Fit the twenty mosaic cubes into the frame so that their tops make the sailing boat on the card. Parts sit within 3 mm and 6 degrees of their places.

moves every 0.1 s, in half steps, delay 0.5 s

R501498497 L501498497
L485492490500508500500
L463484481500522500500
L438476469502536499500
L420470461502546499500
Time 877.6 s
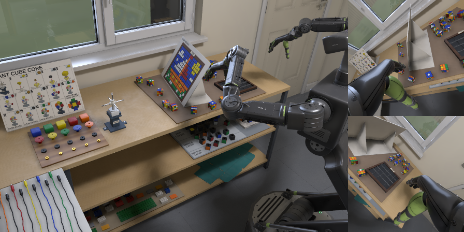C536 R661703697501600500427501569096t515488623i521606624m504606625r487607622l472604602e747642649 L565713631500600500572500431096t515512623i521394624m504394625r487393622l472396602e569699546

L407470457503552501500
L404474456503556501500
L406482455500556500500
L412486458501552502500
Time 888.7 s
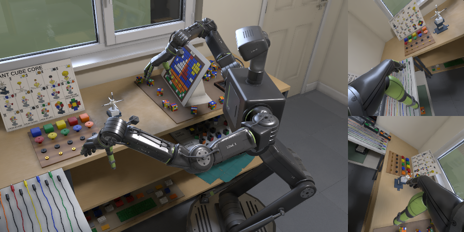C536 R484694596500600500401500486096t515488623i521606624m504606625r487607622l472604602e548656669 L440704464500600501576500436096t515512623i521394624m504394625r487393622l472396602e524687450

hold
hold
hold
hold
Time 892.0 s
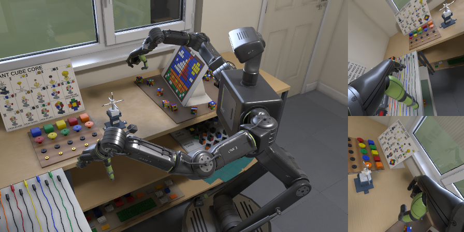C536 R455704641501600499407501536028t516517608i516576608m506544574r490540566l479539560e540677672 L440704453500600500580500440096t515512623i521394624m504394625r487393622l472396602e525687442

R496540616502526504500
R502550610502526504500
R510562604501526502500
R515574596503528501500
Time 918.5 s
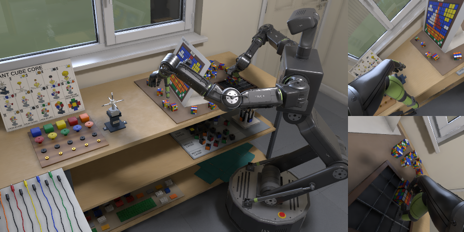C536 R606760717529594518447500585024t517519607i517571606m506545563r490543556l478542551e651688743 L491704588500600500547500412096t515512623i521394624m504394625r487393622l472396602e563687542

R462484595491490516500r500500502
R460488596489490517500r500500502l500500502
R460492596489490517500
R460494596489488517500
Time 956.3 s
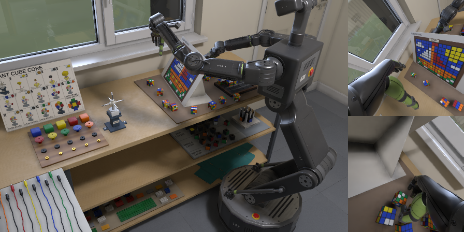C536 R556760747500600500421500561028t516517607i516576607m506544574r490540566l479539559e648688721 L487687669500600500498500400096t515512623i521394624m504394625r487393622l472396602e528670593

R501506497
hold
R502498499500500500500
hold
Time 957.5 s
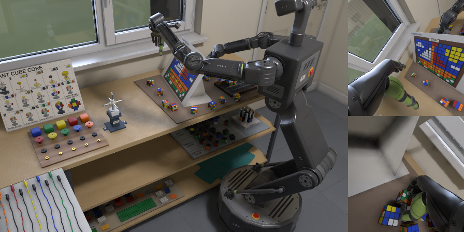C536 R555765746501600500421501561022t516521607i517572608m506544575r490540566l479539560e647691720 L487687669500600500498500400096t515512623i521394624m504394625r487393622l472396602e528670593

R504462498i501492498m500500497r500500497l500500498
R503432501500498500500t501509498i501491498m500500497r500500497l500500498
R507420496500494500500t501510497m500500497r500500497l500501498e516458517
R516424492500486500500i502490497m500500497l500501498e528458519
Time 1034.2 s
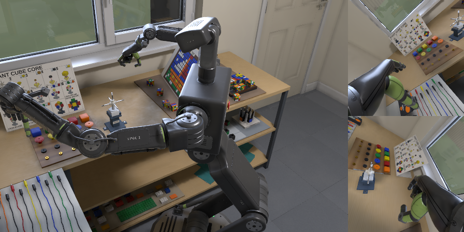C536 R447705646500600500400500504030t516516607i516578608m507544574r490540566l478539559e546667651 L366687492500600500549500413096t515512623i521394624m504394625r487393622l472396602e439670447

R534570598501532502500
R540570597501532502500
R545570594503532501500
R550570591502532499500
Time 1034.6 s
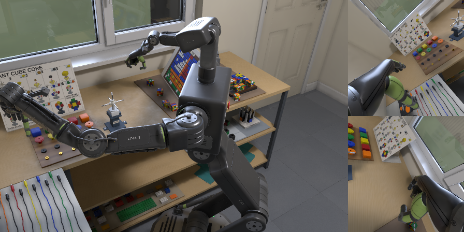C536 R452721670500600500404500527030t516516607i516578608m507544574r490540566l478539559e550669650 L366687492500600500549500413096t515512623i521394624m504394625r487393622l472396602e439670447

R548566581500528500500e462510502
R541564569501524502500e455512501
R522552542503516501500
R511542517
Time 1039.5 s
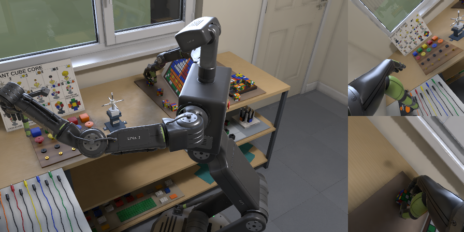C536 R469764713501600499427501568019t517523608i517569609m507544574r490540566l478539559e534679650 L366687491500600500549500413096t515512623i521394624m504394625r487393622l472396602e439670447

R495398473500516500500m500500497r500500497l500501498
R490402456498530501500
R484402445500540500500t500510496m500500497r500501498l500501498
R482400441500544500500
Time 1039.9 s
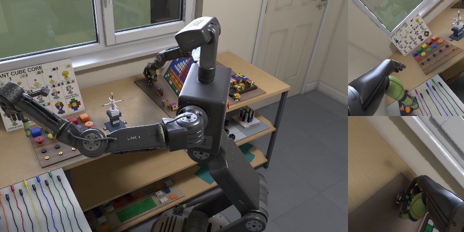C536 R469760713501600499427501568018t517523607i517568607m507544571r490540562l479539556e536677650 L366687492500600500549500413096t515512623i521394624m504394625r487393622l472396602e439670447

R482398437500548500500m500500497r500501498l500501498
R482398432500550500500
R481400431500548500500e458474502 Le498500501
R480402429499548498500m500501499r499501499
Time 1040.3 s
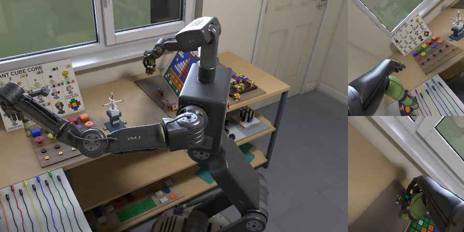C536 R467739707501600499437501578018t517523607i517568608m507544567r490540559l479540554e546671651 L366687491500600500549500413096t515512623i521394624m504394625r487393622l472396602e439670446

R480404429499550498500
R481410431497548499500
R482420437496542497500e428458488
R486440448498534496500
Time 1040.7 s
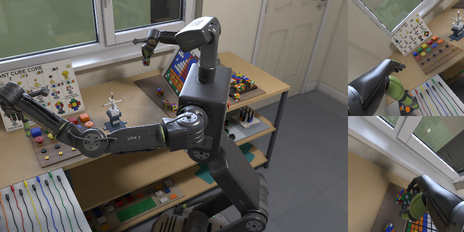C536 R463717694499600500468500595018t517523607i517568608m507544564r490541557l478541552e547668651 L366687492500600500549500413096t515512623i521394624m504394625r487393622l472396602e439670447

R493458465498522496500
R497480481497510499500
hold
hold
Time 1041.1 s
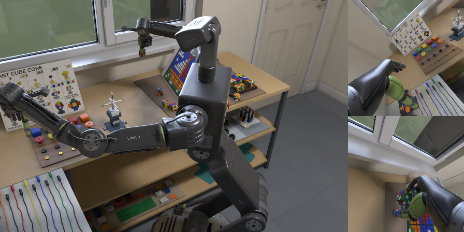C536 R459696680498600501505499600019t517523607i517568608m507545563r490542556l478541551e535661650 L366687491500600500549500413096t515512623i521394624m504394625r487393622l472396602e439670447

hold
hold
hold
R501498497
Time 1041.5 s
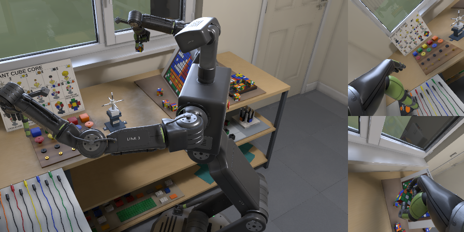C536 R457687673499600500523500597019t517523607i517568608m507545563r490542556l478541551e527656648 L366687491500600500549500413096t515512623i521394624m504394625r487393622l472396602e439670447

hold
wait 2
B500500496
B500499486
B499498475
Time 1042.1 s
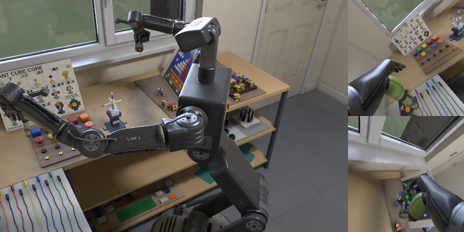C536 R457687673500600500523500597019t517523607i517568608m507545563r490542556l478541551e526656648 L366687491500600500549500413096t515512623i521394624m504394625r487393622l472396602e439671447

B498497464
B498497454
B498497445
B498496438
B498495432
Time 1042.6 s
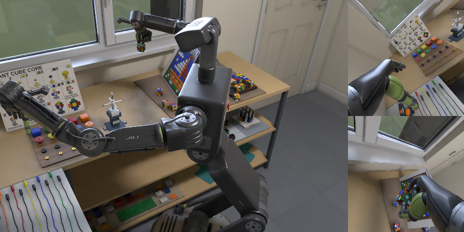C536 R461687675500600500526500597019t517523607i517568608m507545563r490542556l478541551e529656649 L365687496500600501546500411096t515512623i521394624m504394625r487393622l472396602e438671449

B497495427
B497495424
B497495423
B497495424
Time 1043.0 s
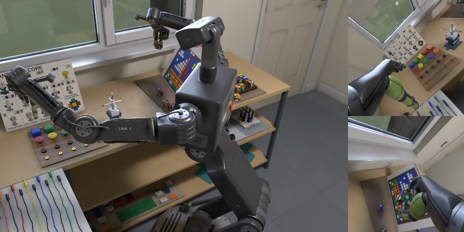C536 R487687686500600500540500592019t517523607i517568608m507545563r490542556l478541551e548656650 L366687524500600500532500405096t515512623i521394624m504394625r487393622l472396602e431671464

B497495426
B498495429
B498495435
B498496443
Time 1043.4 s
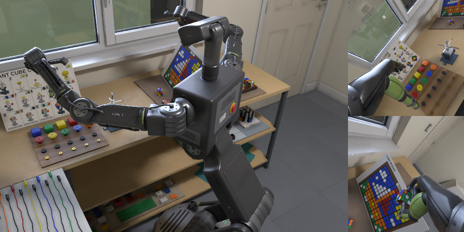C536 R529687695500600500560500580019t517523607i517568608m507545563r490542556l478541551e579656646 L374687565500600500510500400096t515512623i521394624m504394625r487393622l472396602e424671491

B498497451
B498497461
B499498471
B499499482
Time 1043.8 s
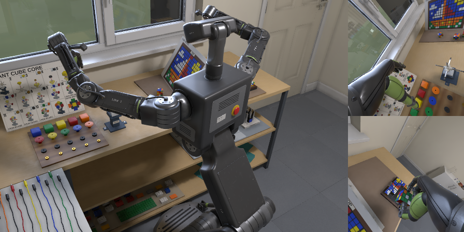C536 R571687695499600500576501565019t517523607i517568608m507545563r490542556l478541551e610656635 L391687602500600500487500401096t515512623i521394624m504394625r487393622l472396602e423671520

B500500492
hold
hold
hold
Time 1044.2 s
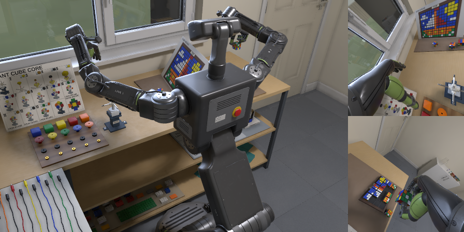C536 R597687689499600500585500553019t517523607i517568608m507545563r490542556l478541551e629656624 L406687623500600500474500404096t515512623i521394624m504394625r487393622l472396602e426670539

hold
hold
hold
hold
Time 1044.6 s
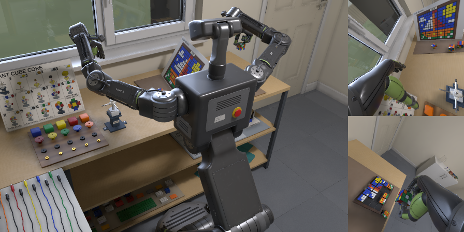C536 R601687688499600500586500552019t517523607i517568608m507545563r490542556l478541551e632656621 L408687626500600500471500404096t515512623i521394624m504394625r487393622l472396602e427670543

R498520496
R498548496
R499572498
R498584501
R497590499
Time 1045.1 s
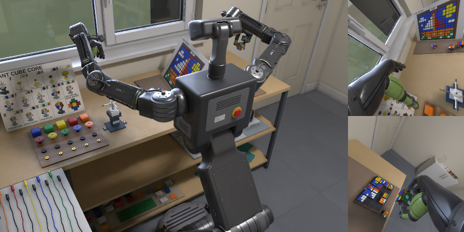C536 R601687688499600500586500552019t517523607i517568608m507545563r490542556l478541551e632656622 L408687626500600500471500404096t515512623i521394624m504394625r487393622l472396602e427671543

R496590497
R496592497500498500500e496516505
R499594498
R497592499
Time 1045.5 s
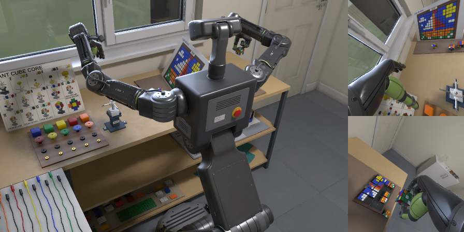C536 R600697688500600500586500552019t517523607i517568608m507545563r490542556l478541551e633659621 L408687626500600500472500404096t515512623i521394624m504394625r487393622l472396602e427671543

R496592497
R496588497
R499580498
R499562498502498499500
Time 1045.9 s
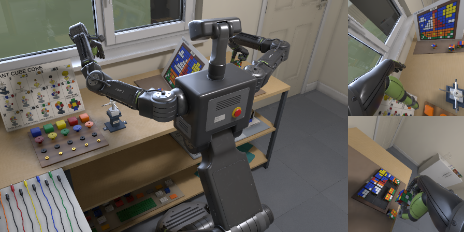C536 R600719688500600500585500552019t517523607i517568608m507545563r490542556l478541551e634665622 L408687626500600500471500404096t515512623i521394624m504394625r487393622l472396602e427671543

R499542498
R499520498
hold
hold
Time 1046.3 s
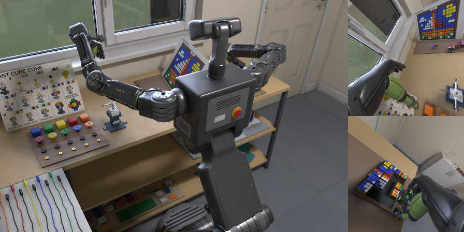C536 R600740689500600499585501552019t517523607i517568608m507545563r490542556l478541551e631670623 L408687626500600500472500404096t515512623i521394624m504394625r487393622l472396602e427671543

R500496496
hold
R498502501
R496508505502498499500e485498510
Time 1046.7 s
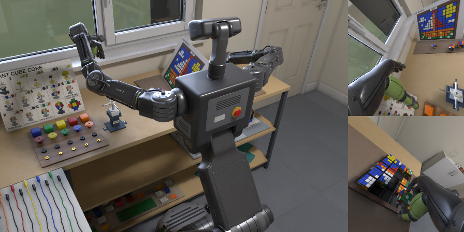C536 R600750689500600500585500553019t517523607i517568608m507545563r490542556l478541551e629674625 L408687626500600500472500404096t515512623i521394624m504394625r487393622l472396602e427671543

R495516503
R498522501
R499526498t499509497i502488495r500501500
R501524497
R501518497
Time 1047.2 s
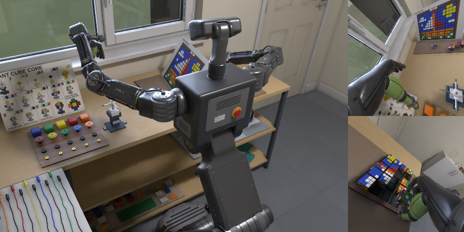C536 R600751689500600500585500553019t517523607i517568608m507545563r490542556l478541551e629674625 L408687626500600500472500404096t515512623i521394624m504394625r487393622l472396602e427671543

R501512497
R499506498
hold
hold
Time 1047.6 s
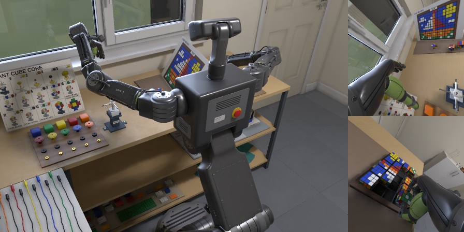C536 R599756690500600501585499553019t517523607i517568608m507545563r490542556l478541551e627675626 L408687626500600500471500404096t515512623i521394624m504394625r487393622l472396602e427671543

hold
Rt500505498i501494498
Rt501500500i500499500
Rt500498500i500502500
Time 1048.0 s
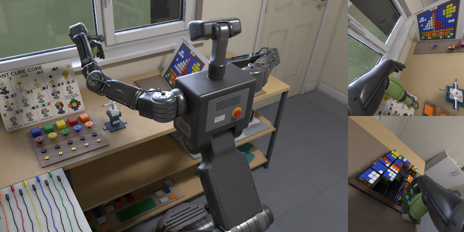C536 R599760690500600501584499553019t516523607i518568608m507545563r490542556l478542551e626676627 L408687626500600500471500404096t515512623i521394624m504394625r487393622l472396602e427671543

Rt499495501i499504500
Rt497492501i499509500m500499503r500499502l500499501
Rt499494499i499510499m500499507r500499504l500499504
Rt500498499i499508499m500498507l500499503
Rt501501499m500500506r500499506l501498503
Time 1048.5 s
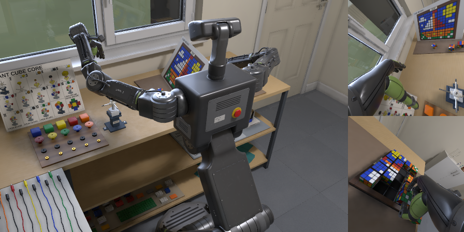C536 R599760690500600501584499554019t517523607i518569608m507545563r490542556l478542551e626676627 L408687626500600500472500404096t515512623i521394624m504394625r487393622l472396602e427671543

Ri500499500m500500505l501498503
Ri500497500r500499505l501499503
R498480496500498500500r500500502
R494448497r500500502l500500502
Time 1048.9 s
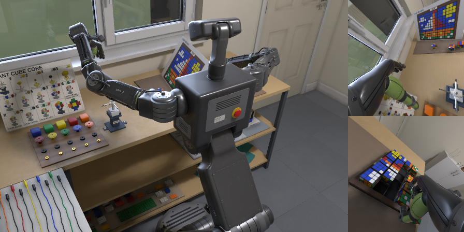C536 R599760690501600501584499554031t515515607i516579608m507544568r490541559l478540554e626676627 L408687626500600500472500404096t515512623i521394624m504394625r487393622l472396602e427671543

R482418500500494500500
R464398501500488500500
R451386501500484500500l500501501e496462502 Le501498502
R445386500500482500500e489460506
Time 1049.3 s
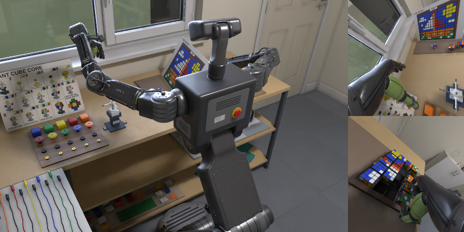C536 R599760690501600501584499554030t516516607i516578607m507543574r490540565l479539558e626676627 L408687626500600500472500404096t515512623i521394624m504394625r487393622l472396602e427671543

R439386501500480500500e481464510
R436390500500480500500e476464510
R430392496500480500500
R425398495499480498500
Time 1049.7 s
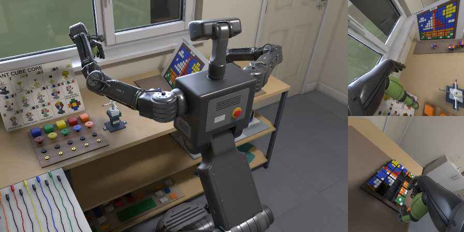C536 R593741690500600501581499559029t516516607i516578607m507543574r490540566l478538559e628672625 L408687626500600500471500404096t515512623i521394624m504394625r487393622l472396602e427671543

R413408494500480500500
R402422491498480501500
R391444487498478501500
R382472483500478500500e420480520
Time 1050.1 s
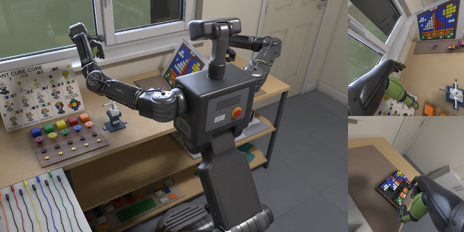C536 R580717691500600501571499571029t516516607i516578607m507543574r490540566l478539560e625663627 L408687626500600500472500404096t515512623i521394624m504394625r487393622l472396602e427671543

R382504483500478500500e415488518
R383530485500480500500e417506515
R391554487500480500500e418518512
R399570488501480502500
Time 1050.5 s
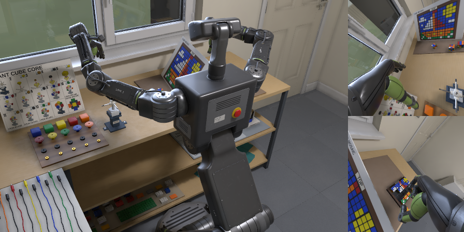C536 R559698690500600500559500581029t516516607i516578607m507543574r490540566l478539560e614656631 L408687626500600500472500404096t515512623i521394624m504394625r487393622l472396602e427671543

R408580490501482502500
R414588491501484502500
R419592493501484502500
R422594494501484502500
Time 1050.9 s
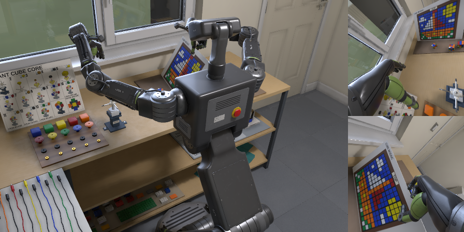C536 R533701687500600500545500589029t516516607i516578607m507543574r490540566l478539560e596654635 L408687626500600500472500404096t515512623i521394624m504394625r487393622l472396602e427671543

R423596496503484501500e424552484
R423596496503484501500e417552476
R427594495501484502500
R434594494500486500500
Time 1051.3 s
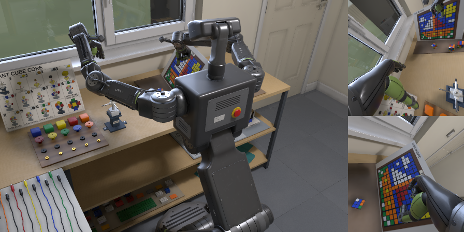C536 R513720685500600499532500595029t516516607i516578607m507543574r490540566l478539560e580661636 L408687626500600500472500404096t515512623i521394624m504394625r487393622l472396602e427671542

R453580498503490501500
R477562499503494501500
R496540500
R504516500
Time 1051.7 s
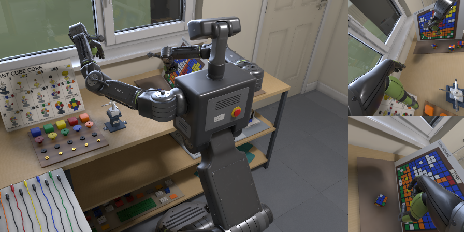C536 R495741684500600500520500598029t516516607i516578607m507543574r490540566l478539560e563673633 L407687626500600500472500404096t515512623i521394624m504394625r487393622l472396602e427670542

hold
hold
hold
hold
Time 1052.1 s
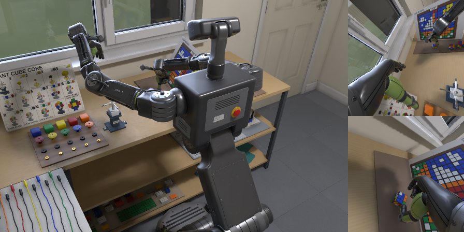C536 R485758683501600499514501599029t516516607i516578607m507543574r490540566l478539560e549685624 L407687626500600500472500404096t515512623i521394624m504394625r487393622l472396602e427671542

hold
R506498499
R509498500
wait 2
R504498498
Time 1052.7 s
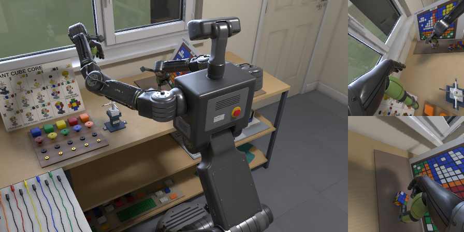C536 R485759683500600500514500599029t516516607i516578607m507543574r490540566l478539560e548687624 L407687626500600500472500404096t515512623i521394624m504394625r487393622l472396602e427671542

R502510499498498501500
R501524497
R503524496
R504514498
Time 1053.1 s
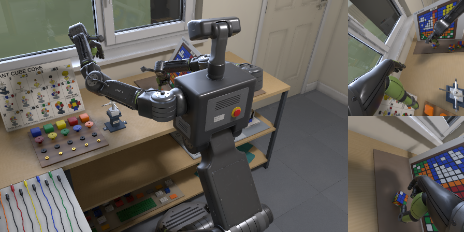C536 R486759683500600500514500599029t516516607i516578607m507543574r490540566l478539560e548687624 L407687626500600500472500404096t515512623i521394624m504394625r487393622l472396602e427671542

R504506498
hold
hold
hold
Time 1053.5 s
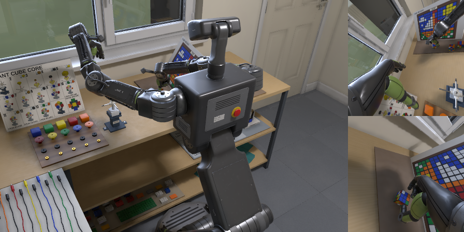C536 R486763683500600499513501599029t516516607i516578607m507543574r490540566l478539560e547689623 L407687626500600500472500404096t515512623i521394624m504394625r487393622l472396602e427671542

Rt502513499i501489500
hold
Rt501508500i501494501
Rt499499499i500500499r500500499l501500499
Rt500503498i501496497m500500497r500500497l501500497
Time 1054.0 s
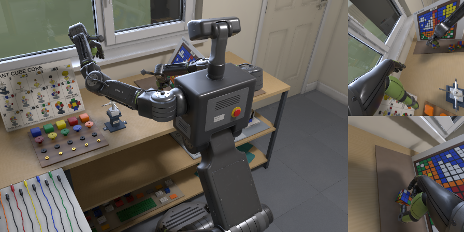C536 R486764683500600499513501599029t516516607i516578607m507543574r490540566l478539560e546690622 L407687626500600500471500404096t515512623i521394624m504394625r487393622l472396602e427671542

Rt500507497i501492496
R504480498i501493497m500500497r500500497l501500497
R504446498t501510497i501490497m500500497r500500497
R509422495m500500497r500500497l500500498e527450529
